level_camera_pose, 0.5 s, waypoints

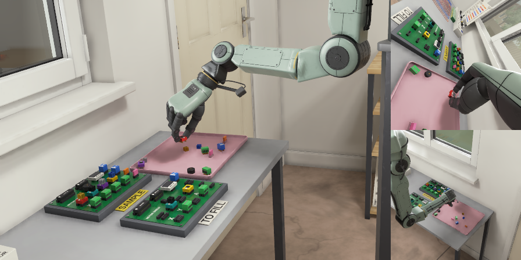R -81 483 1392, -27 92 28, -78 -4 -63, 4, tips 19 40 148, 21 72 150, 8 53 77, -13 50 69. Camera 576, -3 32 95, 100 9 0
R480621598473592528422496437004t500500500i500500500m500500500r500500500

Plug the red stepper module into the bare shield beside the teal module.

R477621577481592535408496461000t502516495i502484495r500502499
